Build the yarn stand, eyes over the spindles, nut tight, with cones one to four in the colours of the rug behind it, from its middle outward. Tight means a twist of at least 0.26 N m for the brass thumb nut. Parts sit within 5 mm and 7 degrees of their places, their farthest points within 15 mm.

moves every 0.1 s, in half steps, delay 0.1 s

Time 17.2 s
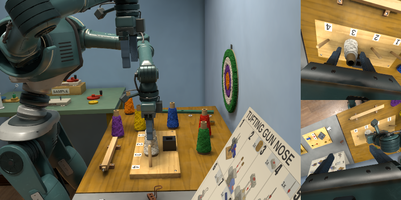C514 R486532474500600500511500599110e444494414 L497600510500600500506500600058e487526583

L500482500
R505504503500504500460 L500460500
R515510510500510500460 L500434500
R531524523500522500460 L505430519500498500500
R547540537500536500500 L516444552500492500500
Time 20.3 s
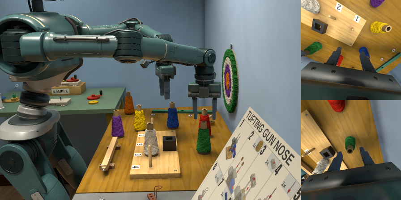C514 R545592519500600500597500476053e484521480 L513579562500600500478500598058e480513629

R498554499
R498552499
R500540500
R501528502
R501514502
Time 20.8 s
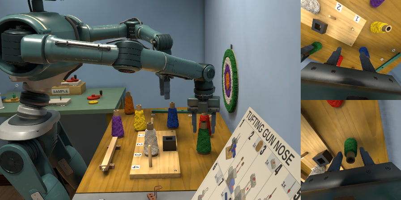C514 R545604519500600499597500476053e483527482 L513579562500600500478500598058e480513629

R500504500
hold
R500500500500500500483
R500500500
hold
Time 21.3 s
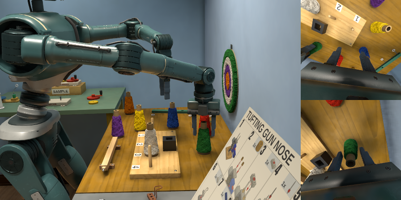C514 R545606519500600499597500476046e483528483 L513579562500600500478500598058e480513629

hold
hold
hold
R500500500500500500495
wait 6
R495490497500504500500
R490476492500506500500
R481452484500510500500
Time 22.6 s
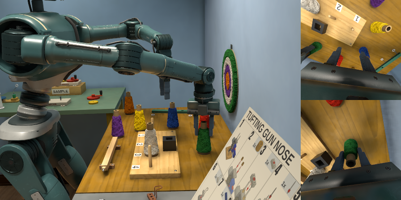C514 R544605519500600500597500475040e483528482 L513579562500600500478500598058e480513629

R472432479501514502500
R464418474501518502500e497430428 Le499500498
R457412470500520500500
R451414465500520500500
R449420464501520502500
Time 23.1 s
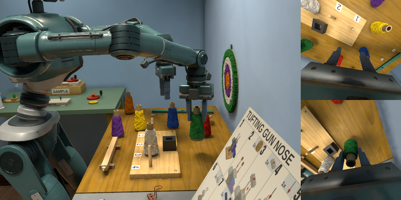C514 R536588513501600500593499462040e483513465 L513579562500600500478500598058e480513629

R439440456501522502500
R427464451498522501500
R419484443498522501500
R416496442501520502500
R416504440501520502500e451484426
